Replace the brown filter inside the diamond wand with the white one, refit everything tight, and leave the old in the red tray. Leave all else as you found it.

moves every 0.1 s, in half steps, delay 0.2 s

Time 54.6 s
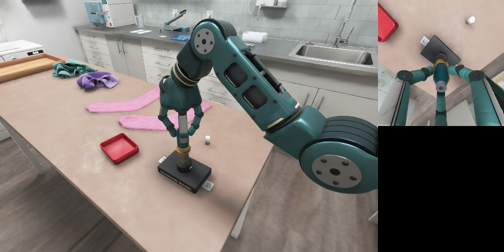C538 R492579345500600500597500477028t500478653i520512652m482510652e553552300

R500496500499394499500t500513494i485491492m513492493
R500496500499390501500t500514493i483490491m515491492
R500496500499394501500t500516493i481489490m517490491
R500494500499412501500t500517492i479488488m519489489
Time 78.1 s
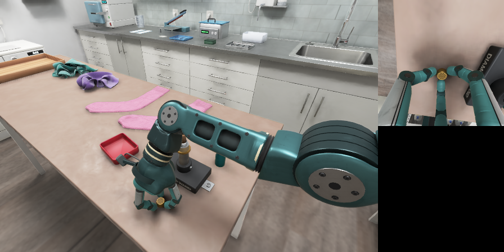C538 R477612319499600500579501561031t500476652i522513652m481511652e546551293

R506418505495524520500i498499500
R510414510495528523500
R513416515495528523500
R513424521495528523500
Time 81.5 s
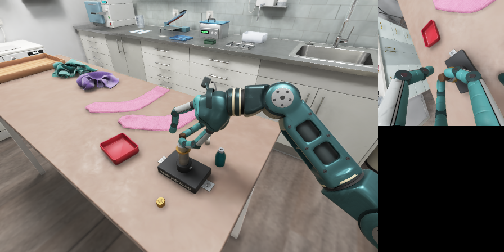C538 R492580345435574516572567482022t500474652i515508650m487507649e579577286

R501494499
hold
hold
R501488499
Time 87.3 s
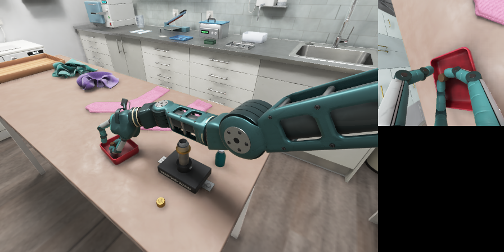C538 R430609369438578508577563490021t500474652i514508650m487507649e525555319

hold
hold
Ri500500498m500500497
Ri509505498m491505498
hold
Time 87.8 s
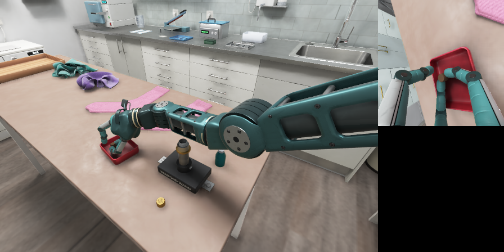C538 R430609369438578508577563490023t500474652i515509649m486508648e525555319

Ri509505498m491505498
Ri504502502m493504502
Ri500500504m499501504
Ri496498503m504498503
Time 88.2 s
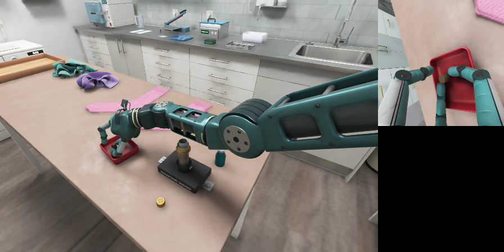C538 R430609369438578508577563490036t500474652i524514648m477513646e525555319

Ri496498503m504498503
Rm502499503
hold
Rm500500501
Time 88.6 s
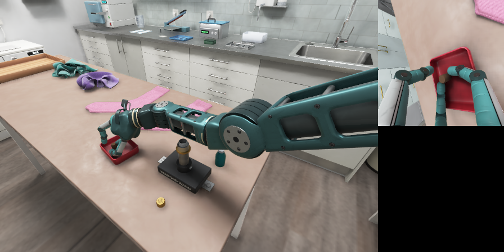C538 R430609369438578508577563490032t500474653i521512652m479512651e525555319

hold
R500496500
R499478499500498500500
R501458501500500497500
R519454509497504489500
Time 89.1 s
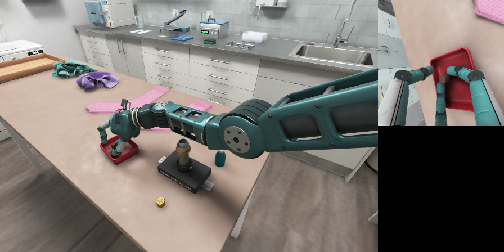C538 R430606369438578507577562490032t500474653i520512652m479512652e525556319

R539460520494510478500
R565474533491514469500
R583484546489514468500
R592492551491514469500
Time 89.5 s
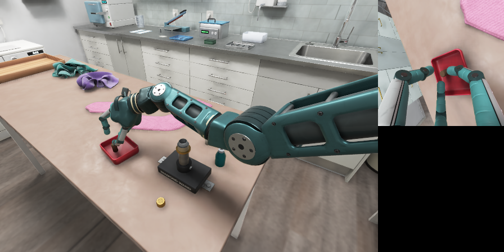C538 R441599374453588508586547482032t500474653i520512652m479512652e528558319

R593494550491514469500
R592496548491512469500
R592498548492512471500
R590498547492512468500
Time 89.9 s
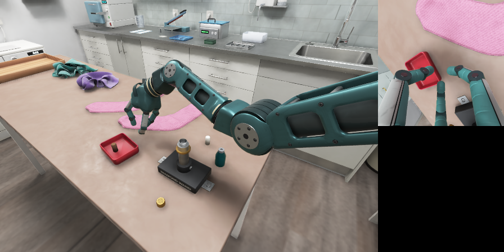C538 R462598385475597505592526470032t500474653i520512652m479512652e532556324

R586498546492512468500
R570496539494512472500
R553498528494510478500
R527498515497504486500
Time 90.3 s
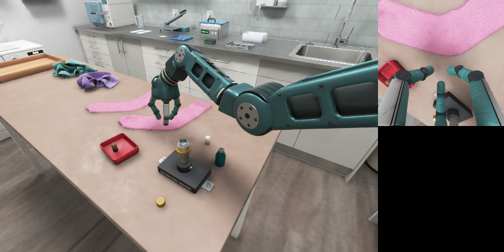C538 R478598394494600501592506462032t500474653i520512652m479512652e534550332

hold
hold
hold
hold
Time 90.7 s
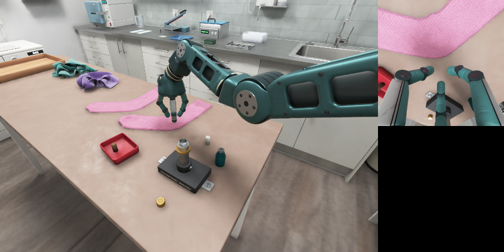C538 R482598396501600500592499460032t500474653i520512652m479512652e533547334

hold
B496500500
B485500500
B469500500
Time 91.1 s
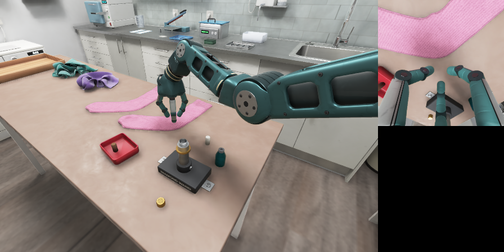C538 R482598396501600500592499460032t500474653i520512652m479512652e534547333

B456500500
B448500500
B446500500
B451500500
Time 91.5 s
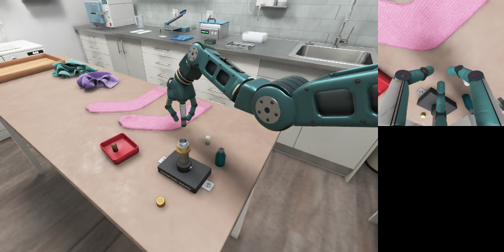C538 R497598387501600500592499460032t500474653i520512652m479512652e549547325

B461500500
B475500500
hold
hold
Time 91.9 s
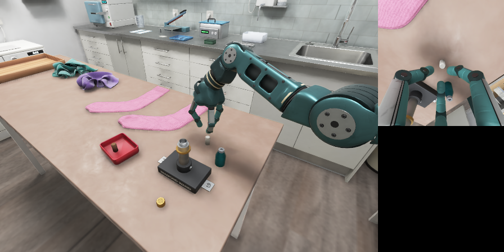C538 R514597377500600500592500460032t500474653i520512652m479512652e564547316

hold
R499502501
hold
hold
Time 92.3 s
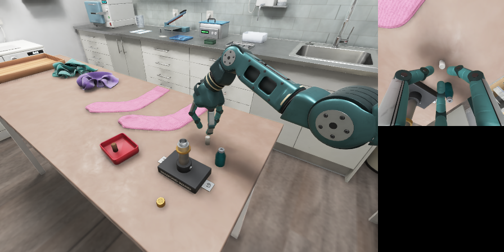C538 R512598378501600500592499460032t500474653i520512652m479512652e564547316

hold
hold
R496502502
hold
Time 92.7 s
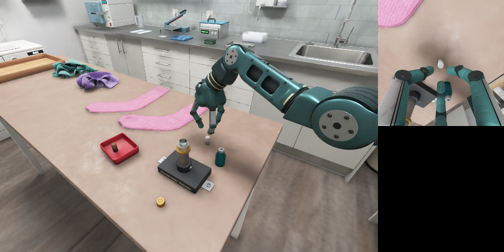C538 R513597378500600500592500460032t500474653i520512652m479512652e564547316

R500504500i502501500m499501500
R503520500
R503536500
R501546499
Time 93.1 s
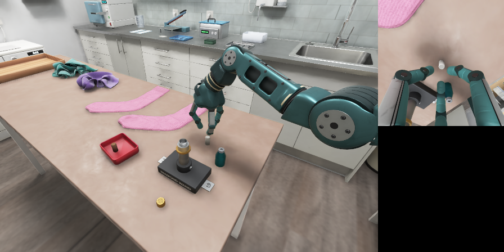C538 R512599378500600500592500460033t500474652i521512652m479512652e564547316

R500546500
R500538500
R500524500
R500512500
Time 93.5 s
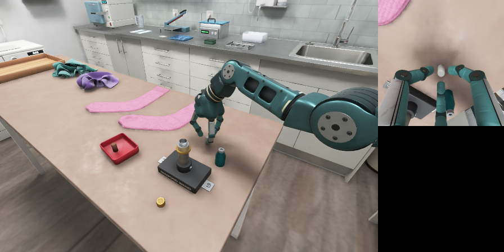C538 R513609378501600500592499460034t500474652i522513652m478513652e564548315

hold
hold
hold
Rt500505500i496498500m504498500
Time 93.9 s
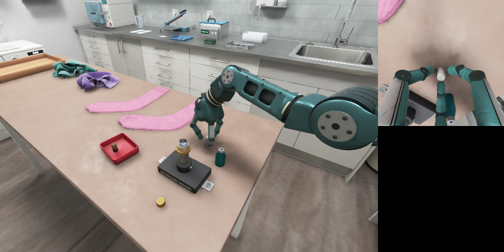C538 R513610378500600500592500460034t500474652i522513652m478513652e564548316

hold
Rt500505500i496498500
Rt500505500i496498500m504498500
Rt500505500i496498500m504498500
Rt500505500i496498500m504498500
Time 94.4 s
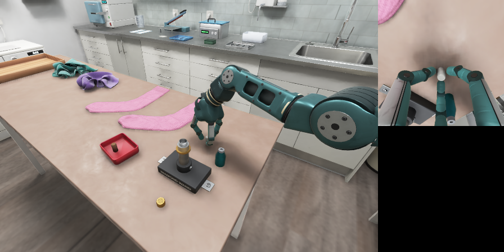C538 R513610378500600500592500460025t500479652i519511652m482511652e564548315

Rt500505500i496497500m504498500
Rt500505500i496497500m504498500
Rt500505500i495497500m504498500
Rt500504498i495497497m505497497
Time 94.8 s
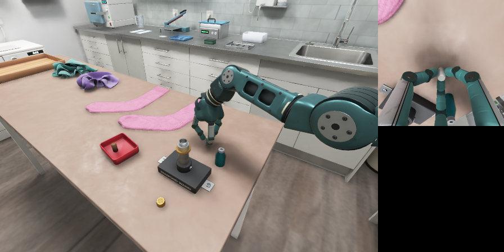C538 R513610378500600500592500460015t500485653i515508653m486508652e564548315

Rt500509494i487493492m512493492
Rt500515491i481489487m519489487
R500490500t500516491i480489487m519489488
R500472500t500515492
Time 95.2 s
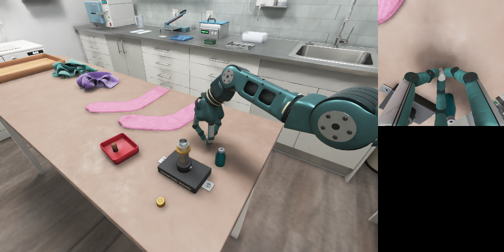C538 R513610378500600500592500460012t500487652i513507652m487508652e564548315

R497446494500498500500
R493424487
R484414474500496500500
R476412458500496500500
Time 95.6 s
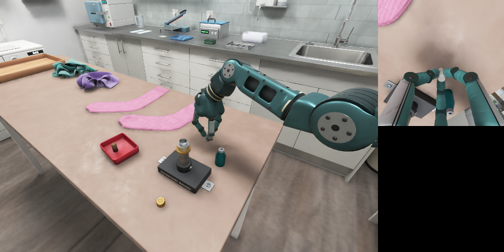C538 R512600377500600500592500461011t500487652i513507652m487507651e564548315

R466422443500496500500
R458432433499496499500
R454442426499496499500
R451450424500496500500
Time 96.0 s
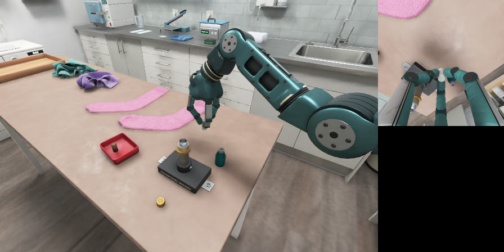C538 R506584367500600501593501464011t500487652i513507652m487507651e559550311

R451466424497496500500
R457480429497496500500
R467496447
R482514469500498500500
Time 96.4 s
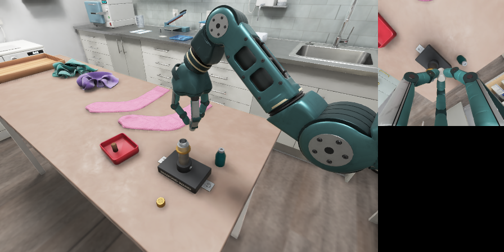C538 R496575351500600500594500466011t500487652i513507652m487507651e553550304

R493518487
R497510497
hold
hold
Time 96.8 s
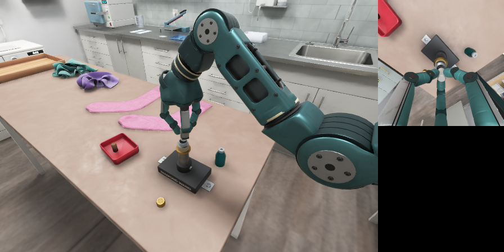C538 R492577345500600500595500467011t500487652i513507652m487507651e552552301

R500500500
R500504500t500522487i472484479m527484480
R499510501t500527482i466481471m534481472
R499512501t500528481i465481470m534480471
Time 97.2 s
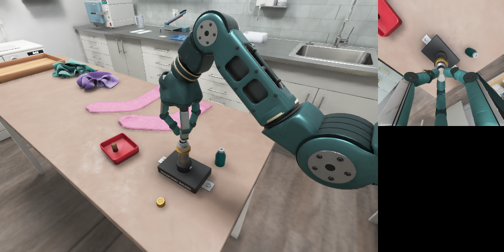C538 R492577345500600500595500468011t500487652i513507652m487507651e552552301

R500514500
R500514500
R501516499
R501518499
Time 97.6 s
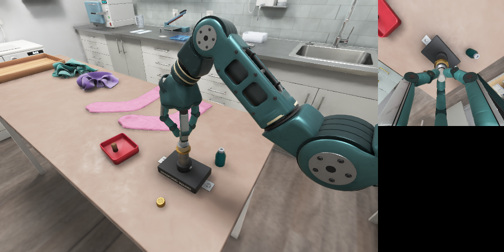C538 R492579345500600500595501468010t500488651i512507651m488507651e552553300

R501520499
R501518499
R501520499
R501522499
